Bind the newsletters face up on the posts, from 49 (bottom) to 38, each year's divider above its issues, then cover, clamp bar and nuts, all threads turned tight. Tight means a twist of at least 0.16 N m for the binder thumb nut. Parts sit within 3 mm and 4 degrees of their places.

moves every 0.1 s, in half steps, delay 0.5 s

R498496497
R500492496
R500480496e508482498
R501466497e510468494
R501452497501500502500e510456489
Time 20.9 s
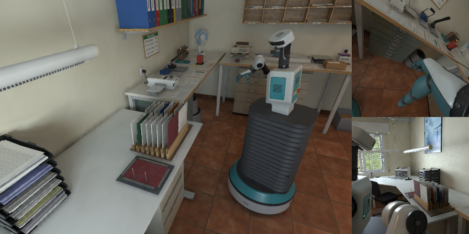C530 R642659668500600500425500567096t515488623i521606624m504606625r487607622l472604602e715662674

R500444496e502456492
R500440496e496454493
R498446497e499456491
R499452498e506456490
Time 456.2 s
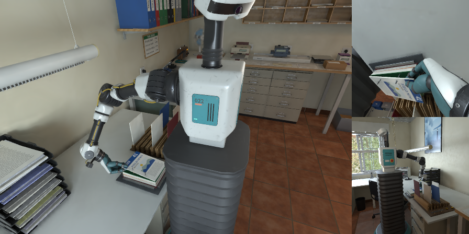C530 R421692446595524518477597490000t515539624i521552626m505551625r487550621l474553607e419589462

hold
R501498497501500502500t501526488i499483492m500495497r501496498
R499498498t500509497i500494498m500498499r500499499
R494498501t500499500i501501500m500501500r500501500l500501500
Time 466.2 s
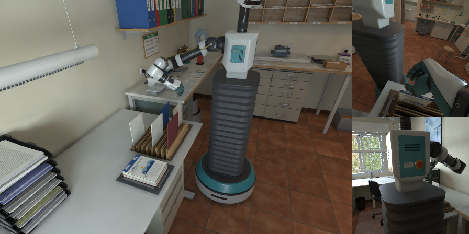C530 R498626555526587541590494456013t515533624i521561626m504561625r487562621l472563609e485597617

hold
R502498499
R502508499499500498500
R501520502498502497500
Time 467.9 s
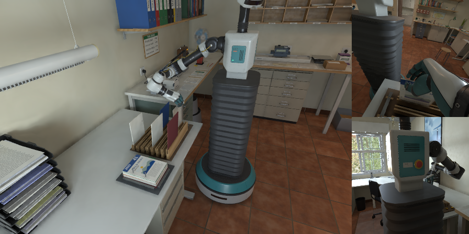C530 R497648556534586537587486453013t515533624i521561626m504561625r487562621l472563609e491607618

Rt500504500i500495500m500495500r500496501l500495500
hold
Rt500504500i500494500m500494500r500495500l500495500
Rt500504500i500494500m500494500r500494500l500495500
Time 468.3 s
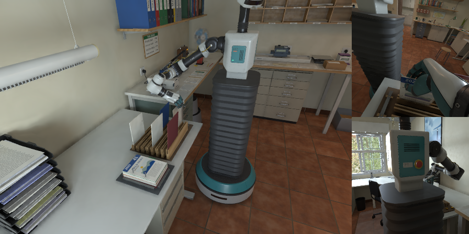C530 R497650556534586537587486454013t515533624i521561626m504561625r487562621l472563609e492609617

Rt500504500i500494500m500494500r500494500l500495500
Rt500505499i500496499m500498499r500492500l500493500
Rt502519492i499491495m501496497r501497499l501499500
Rt504532484i498486492m501494495r501495498l502498499
Rt505536481i498485492m501492496r501494497l502497499
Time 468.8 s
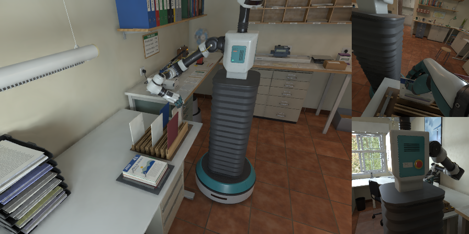C530 R497650556533587537587486454004t515536624i521556626m504555626r487557622l472558609e492609617

R502492499i500483492m500491496l501497499
R502482499
R503464498501500502500i496484492
R507448496502500503500m501491495r502492497
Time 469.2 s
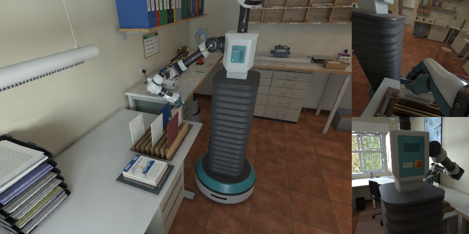C530 R497650556533587537588486454000t515537624i521551625m504552625r487553623l472555610e492609617

R510426494503498505500
R513410495504498507500
R515402494505498509500
R514404496506500506500
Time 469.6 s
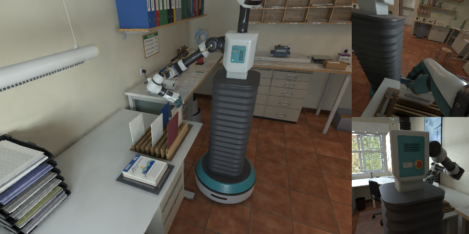C530 R497648556533587537588486454000t514539624i519551625m504552625r486553623l472555610e492608617

R512418497509506504500t503532483i499480490m500493496r500498499
R508434498516514500500
R505460497523526496500
R500478496530536492500i497481491r501496498
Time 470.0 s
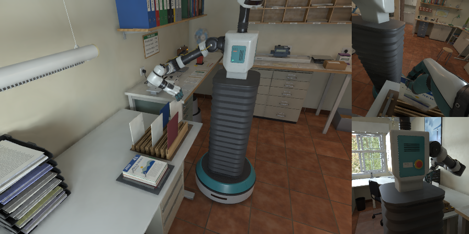C530 R498634555529587540589490456000t516540623i520553625m505551625r488549622l473553609e488601618

R500492496534542491500
R497498495539544491500
R498498492541546490500
R494500490541546490500
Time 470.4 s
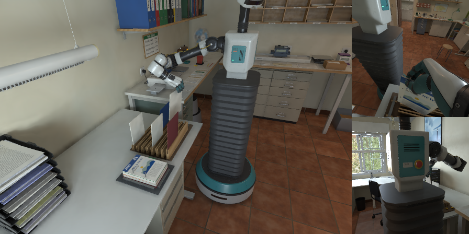C530 R500619555530584545587496450000t516540623i522553625m504552625r487550622l473553609e484593618

R494500490540544488500
R493500488540542488500
R490500487541542487500
R487502487541542487500
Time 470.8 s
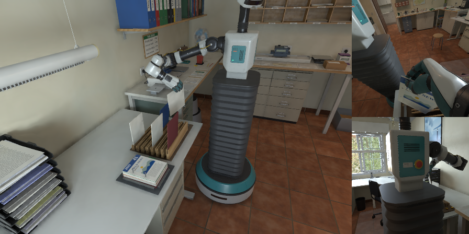C530 R500618554549570553569506428000t517540623i523553625m504552625r488550622l473552609e483590619

R486502488541542487500
R485502486541542487500
R485502486540542486500
R482502485542540485500
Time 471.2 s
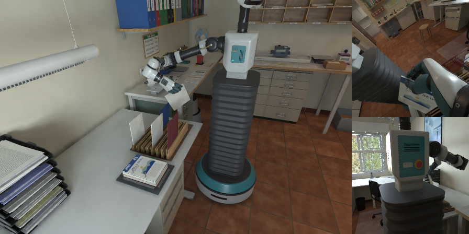C530 R499617552570550551547523415000t517540623i523553625m504552625r488550622l473552609e483589621

R480502482545540485500
R479500480546538487500
R479498475547538489500
R479496475547536489500
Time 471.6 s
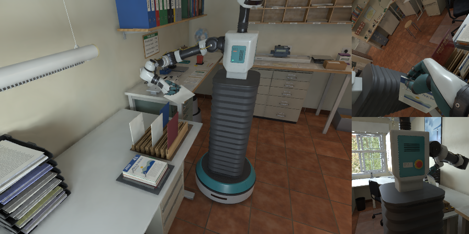C530 R496617549587529540525544414000t517540623i523553625m504552625r488550622l473552609e483588622

R479494473547536489500t502532483m501493497r501494497
R479494473547536489500
R477494472547538489500
R475496473548538488500
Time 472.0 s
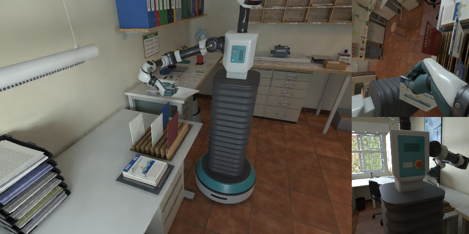C530 R492618545597511521509567426000t517539624i523553625m504552625r488550622l473552609e483588623

R476498475547538486500
R476498475546536487500
R478498478541534487500
R480498482535530489500
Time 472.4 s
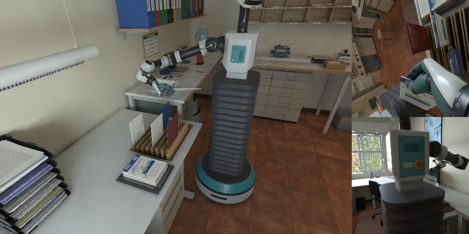C530 R487617538600500498499586449000t516539624i523552625m505552625r488550622l473552609e483589622

R486498488525524492500
R492498491518516494500
hold
hold
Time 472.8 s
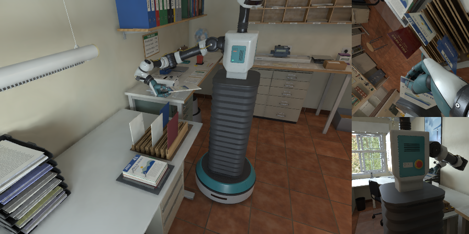C530 R482617532596496472498598479000t516539624i523552625m505552625r488550622l473552609e483591620

hold
R503496501l500502499
hold
hold
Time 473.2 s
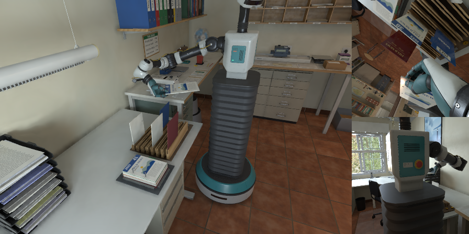C530 R478617529590496457502600495000t516539624i523552625m505552625r488550622l473552609e483591618

hold
hold
hold
hold
hold
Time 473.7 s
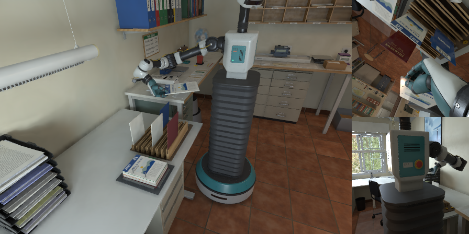C530 R478617529590496457502600495000t516539624i523552625m505552625r488550622l473554608e483591618

hold
B502501500
B506503500
B513506500
B520509499
B527512499
B534515499
B539518500
B543520500
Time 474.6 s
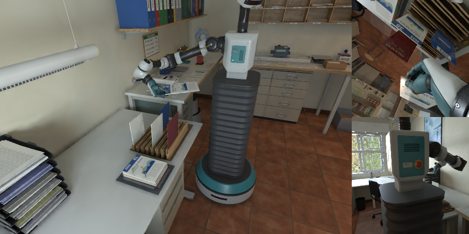C530 R478617528590496457502600495000t516539624i523552625m505552625r488550622l473554608e483591617

B546521499
B549522498
B551523499
B551524499
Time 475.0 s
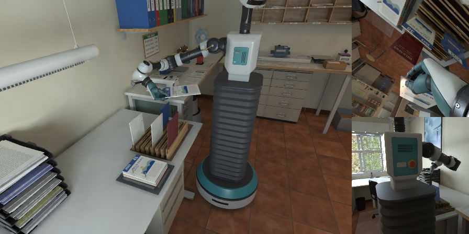C530 R479617515590497457501600495000t516539624i523552625m505552625r488550622l473554608e484592605

B551524499
B550523499
B547521499
B543519499
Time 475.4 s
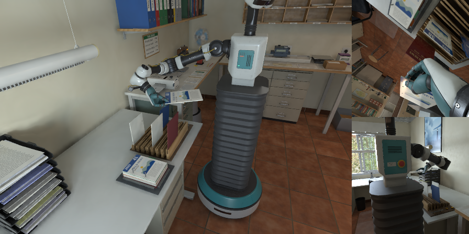C530 R480617494590496457502600495000t516539624i523552625m505552625r488550622l473554608e485591585

B540518499
B534515500
B529513500
B522510500
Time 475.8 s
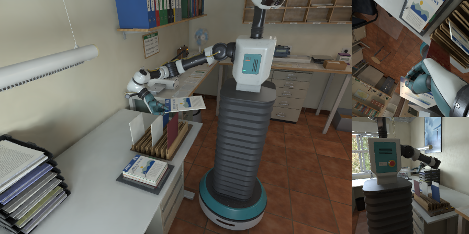C530 R481617470590497457502600495000t516539624i523552625m505552625r488550622l473554608e486591562

B515507499
B507504500
B505499500
B510493500
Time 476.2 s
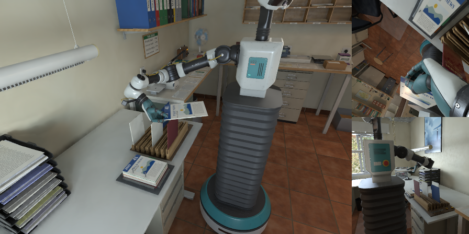C530 R481617453590497457502600495000t516539624i523552625m505552625r488550622l473554608e487591544

B519487499
B528481500
B536476500
B543472500
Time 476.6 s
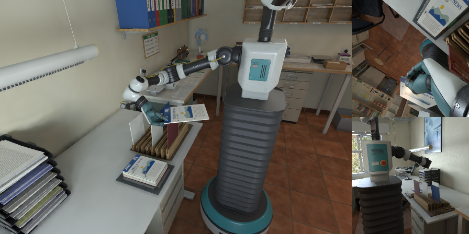C530 R482617447590497457502600495000t516539624i523552625m505552625r488550622l473554608e488591537

B546470499
B545470499
B543471500
B539474500
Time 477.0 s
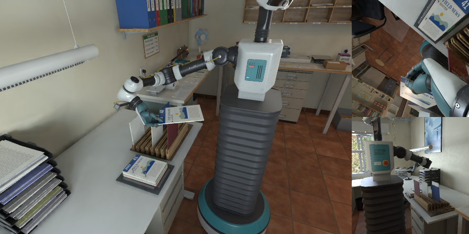C530 R473617442590497456501600495000t516539624i523552625m505552625r488550622l473554608e481592531

B533479500
B525484500
B516490500
hold
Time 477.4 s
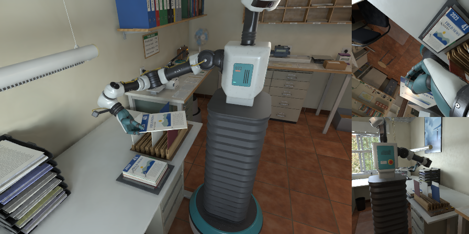C530 R454617428590496456502600495000t516539624i523552625m505552625r488550622l473554608e463591519

hold
hold
hold
hold
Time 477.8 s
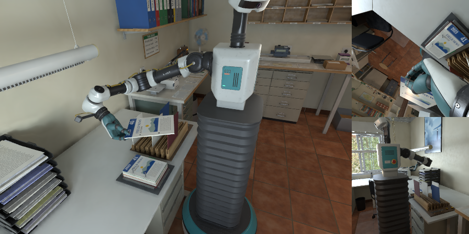C530 R441617419590496456502600495000t516539624i523552625m505552625r488550622l473554608e448591510

hold
hold
hold
hold
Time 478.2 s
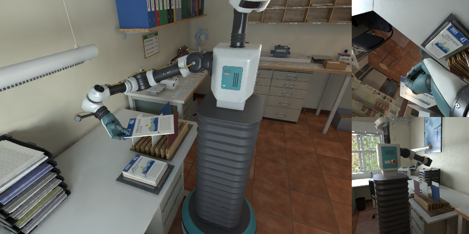C530 R442617420590497456501600495000t516539624i523552625m505552625r488550622l473554608e447590509

hold
hold
R499510505
R493526511500502500500
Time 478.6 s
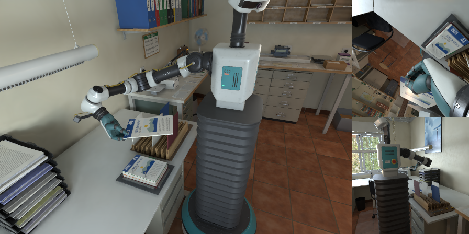C530 R441617419590496456502600495000t516539624i523552625m505552625r488550622l473554608e447591508

R485550523499506498500
R481568535499508498500
R476588549500510500500
R473600560502512503500
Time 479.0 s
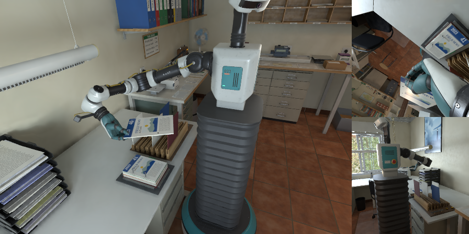C530 R441617420590496456502600495000t516539624i523552625m505552625r488550622l473554608e447591508

R472606567502514503500
R472608570502518503500
R472606567500522504500
R471606566501528506500
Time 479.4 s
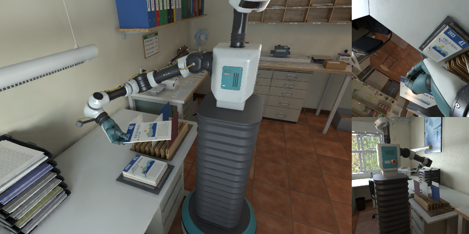C530 R438628425588496453502600494000t516539624i523552625m505552625r488550622l473554608e448593510

R472604567501530506500
R475602568502532508500
R481590562504528507500
R486578555504522507500
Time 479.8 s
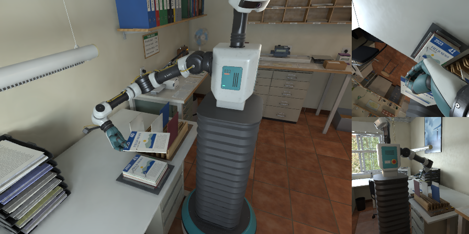C530 R431650437583497444500600495000t516539624i523553625m505552625r487550622l473554608e451596515

R493558539505514504500
R499540522504508502500
R502520508
R504510500
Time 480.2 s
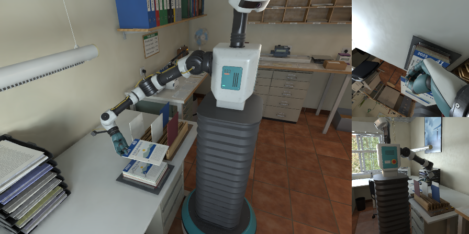C530 R425671450570501428494600496000t516539624i523553625m505552625r487550622l473554608e455601519

hold
hold
hold
hold
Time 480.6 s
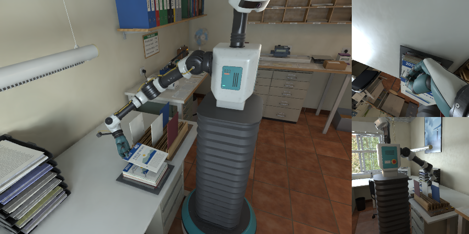C530 R423683457563505422491600499000t516539624i523553625m505552625r487550622l473554608e458607518

hold
hold
hold
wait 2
R502494496
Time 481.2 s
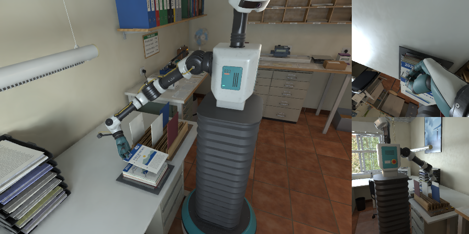C530 R423684457563505422491600499000t516539624i523553625m505552625r487550622l473554608e459608517

R500494493
R496494486497500499500
R493496481
R493496476496500498500
R497496476498498497500
R500496481
R504496486
R503494494
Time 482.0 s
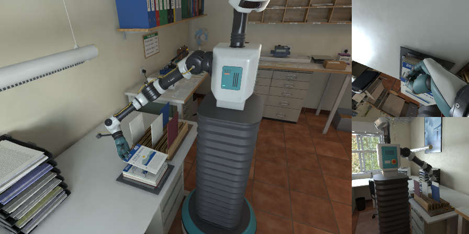C530 R422684456563504422491600498000t516539624i523553625m505552625r487550622l473554608e459609516

hold
hold
hold
hold
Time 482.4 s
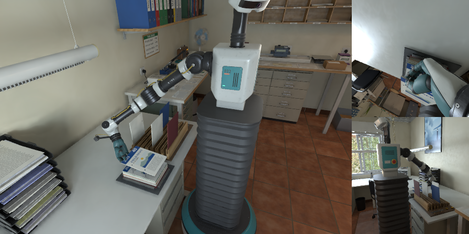C530 R420684452564502423493600497000t516539624i523553625m505552625r487550622l473554608e458611508

R505494501 B501500500
R507494508 B503500500
R510494513 B506500500
R510496517 B509500500
R512496521 B512500500
R513496522 B514500500
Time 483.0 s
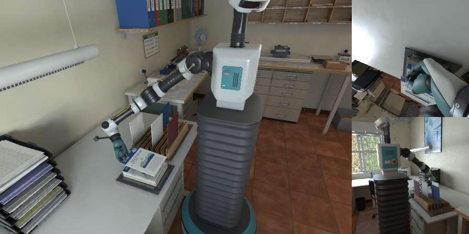C530 R420684451564502423493600497000t516539624i523553625m505552625r487550622l473554608e458611507

R515494526 B515500500
R515494526 B514500500
R514494527 B513500500
R514494524 B512500500
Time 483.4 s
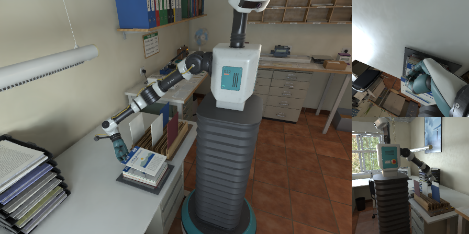C530 R420684452564502423492600497000t516539624i523553625m505552625r487550622l473554608e458611508

R512494521 B510500500
R510494513 B506500500
R506496506
hold
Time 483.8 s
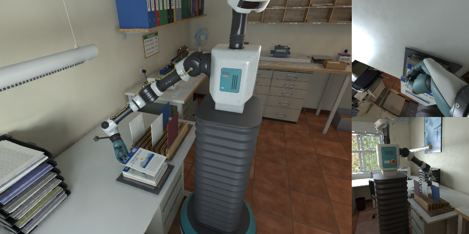C530 R420684451564502423493600497000t516539624i523553625m505552625r487550622l473554608e456609509

hold
hold
hold
hold
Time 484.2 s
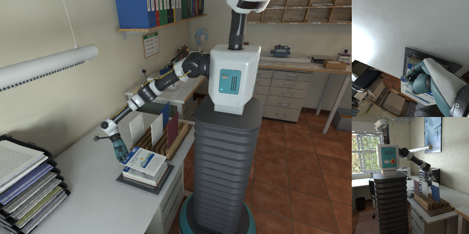C530 R420684451564502423492600497000t516539624i523553625m505552625r487550622l473554608e454607509

R503498498
R503500498
R503502498
R502504496
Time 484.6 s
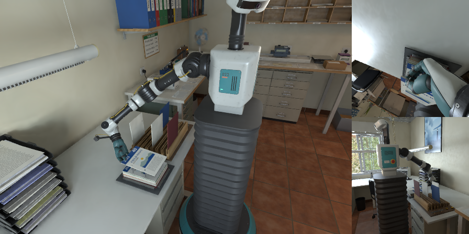C530 R421684452564502423492600497000t516539624i523553625m505552625r487550622l473554608e454607509

R502508496
R503512498
R504514500502500499500
R504512500503500501500
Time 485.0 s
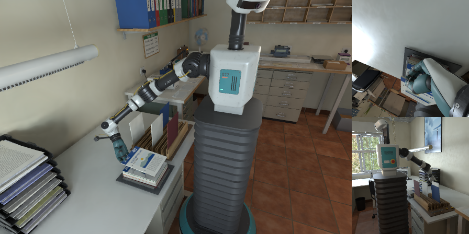C530 R420684451564502423493600497000t516539624i523553625m505552625r487550622l473554608e455607508

R502508499506500503500
R502504499509500507500
R502498499510500508500
R506496499510500508500
